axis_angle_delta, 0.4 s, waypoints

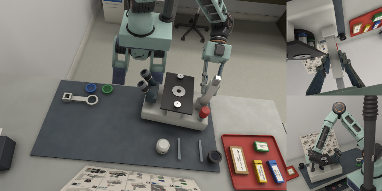R 410 310 191, 86 -10 -50, 11 99 -1, 28. Base. Camera 862 56 767, -56 -1 -83, -9 99 5

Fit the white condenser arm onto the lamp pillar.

position: -0.1 0.0 0.0; rotation: 0.89 -0.11 -0.45 0.8; gripper: 4.8
base: 0.0 0.0 0.0
